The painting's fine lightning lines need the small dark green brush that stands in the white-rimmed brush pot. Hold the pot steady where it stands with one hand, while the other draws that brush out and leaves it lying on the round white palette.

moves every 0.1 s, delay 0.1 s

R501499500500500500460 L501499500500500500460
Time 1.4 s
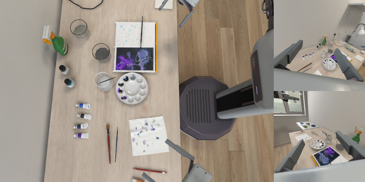C578 R529688370442507419421470554104e636683427 L507647233421516559560512579104e607668162

R499500499500500500460 L500501502501499499460
R496502497501500499460 L499505505504498496460
R494503496501501498460 L497509508506498494460
R493503496501501498460 L495511510507498493460
R491504495501501498460 L493514512508497491460
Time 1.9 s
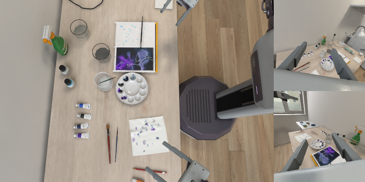C578 R528689369442509419421471554078e635683427 L506649234420517558559505580077e606667162

R488506494502501498462 L492517516511496489460
R484508492502501497500 L491520518512495487467
R481509491502502496500 L491522519513494486500
R478510489503502495500 L491522519513494486500
R477511488503502494500 L491522520514495486500
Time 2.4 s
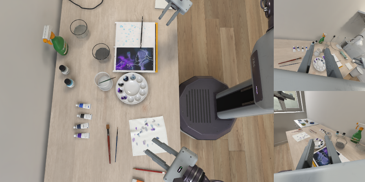C578 R520693365440514421421473555030e627684429 L501659243420523555550476583028e600663161

R476511487503502494500 L491522520514495486500
R476512487503502494500 L491522520514495485500
R476512487503502494500 L491522520513494485500
R476512487503502494500 L491521519513494486500
R475512487503502494500 L491522520513494486500
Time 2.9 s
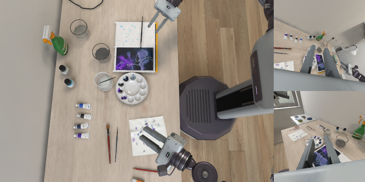C578 R507699359440524424420479556031e613685429 L495670253421529554533447578026e587672168

R475511487504502494500 L491522520513495486500
R476511487503502494500 L490522520513495486500
R476512487503502495500 L491522519514495486500
R477512487503502495500 L491522520514494486500
R476511487504502494500 L492521521513494485500
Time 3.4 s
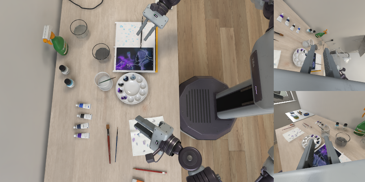C578 R494706352441533427420483557031e597689424 L490681263424535555511424564026e577681177

R476511487504502494500 L491521520513494485500
R475511487503502494500 L491521520513495486500
R476512486503502494500 L491522520514495486500
R476511487503502494500 L491521520514494486500
R476511487504502495500 L491522520514494486500
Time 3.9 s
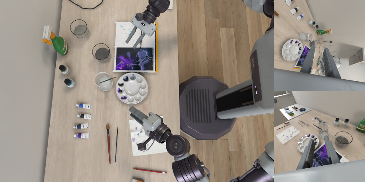C578 R482712346443543431420489559031e582691416 L485692273428541557486412545026e570689186

R476511488504502495500 L491521520513495486500
R477511487504502494500 L492521521513495486500
R476511487503503494500 L492520521513494486500
R476511486503503494500 L492521521513494485500
R476512487503502495500 L491520520514494486500
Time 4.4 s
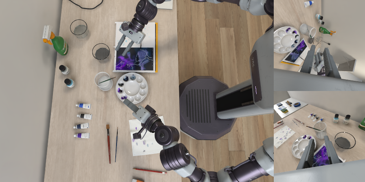C578 R471717340445552435421492561031e567690407 L480702283433544559463410524026e566697197

R476511487503502495500 L491520521514495486500
R477511487503502494500 L491522521514495486500
R478510487504502494500 L491520521513495486500
R479510489504502495500 L491521520513494486500
R481509490503502496500 L491520520513494486500
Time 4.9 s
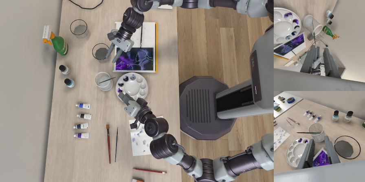C578 R458724333449561440422497563031e554686396 L474714294438545565439421497026e563703208

R483507491502502496500 L492520520513494486500
R487505493502502497500 L493516518512495488500
R490503495502501498500 L494513515510496490500
R494503496501501498500 L495510511508497492500
R494502496501501498500 L496509510506497493500
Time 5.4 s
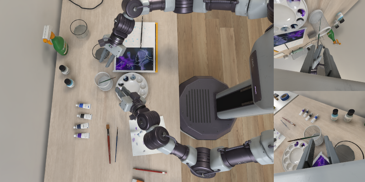C578 R450727329451566443424499565031e545681387 L470723303442544569425438477026e562707219

R496502496 L498506507504498495500
hold
hold
hold
L501499499
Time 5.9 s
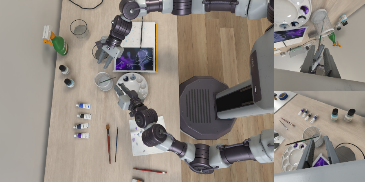C578 R448728328452567444424500565031e542679384 L469725305443544570422443473026e561708223

hold
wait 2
R502498499 L501498499
hold
hold
R502499500
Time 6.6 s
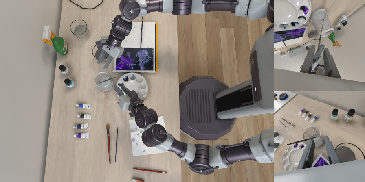C578 R448728328451567444424500565031e542679384 L469725305443544569422443473026e561708222

hold
R501500499
R499502497 L500500501
R495506493 L498502504501500500500
R490512488 L495504507
R487517484 L493505510
R486519483 L491506513
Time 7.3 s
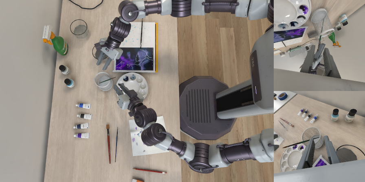C578 R446731326452567443424500565031e541678380 L468726306443544570422443472026e560708224

R488517484 L490507514
R491514487 L491506513
R494513488e485480459 L493504510
R495509491e488481460 L495504509
R495507494501502501500e492488464 L494505509
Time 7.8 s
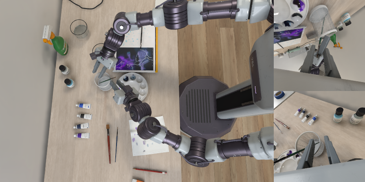C578 R440740319452567443424501565031e533672363 L463729312443544570422443472026e557707230

R496503495501501500470 L493505510
L493505511
L494505510
R505499500 L495504508
L496501506
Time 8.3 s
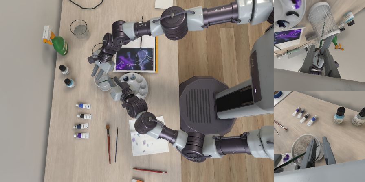C578 R437742316452567444424500566021e531669352 L459732317443544570422444472026e554705235

L499501502
hold
hold
L501499500501500500474
L501499500
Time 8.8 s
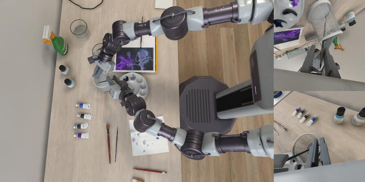C578 R437743316451567444425500566007e531669352 L458733319443544570422443472026e553705237

hold
hold
hold
R504499501
hold
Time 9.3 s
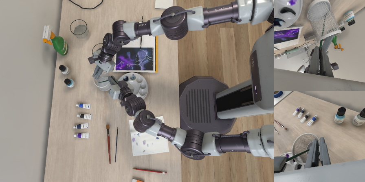C578 R437742316452567444424499565007e531669352 L457732318443543570423443471005e553705237

hold
hold
hold
L507496500
L510488500
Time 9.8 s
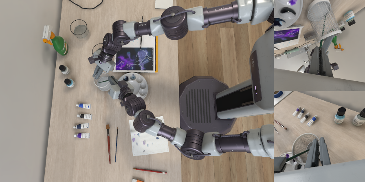C578 R437742316452567444424499565007e531669352 L457732319443543570423444471004e553705237

R503499501500501500500 L516476499
R504499500e502503503 L520467499
R504500500e501503503 L522459498
L523456499
L524455499499501501500
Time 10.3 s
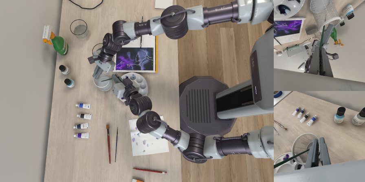C578 R437743316451567444424500566007e532669354 L464721318443543570422444472004e555706233

L523458498497503502500
L520470498493506505500
L515483497489509509500
L512496497487511511500
L510501497486512511500
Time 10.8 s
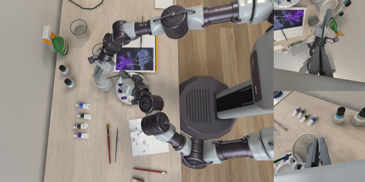C578 R437743316451567444424500566007e532669353 L474704317445545570425436482004e552702228

L508505497486512511500
L507506498487512511500
L506508497487512511500
L506508497487512511500
L505509497486512511500
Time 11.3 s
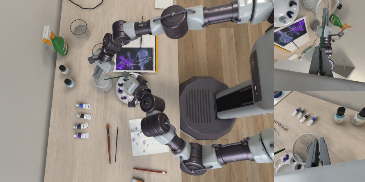C578 R437743316451567444424500566007e532669354 L478707316450551569438423512004e549697224

L505510497486512511500
L505510497486511511500
L505510497487511512500
L505510497487512512500
L504510496487512511500
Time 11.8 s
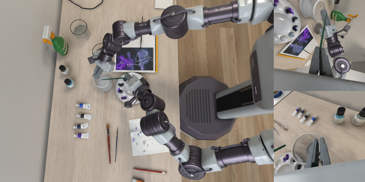C578 R437743316451567444424500566007e532669354 L480712315453558566459419542004e547694221

L504510496486511511500
L505511497486511511500e498497501
L505510497487511511500
L504511497487512511500
L504511496487512512500
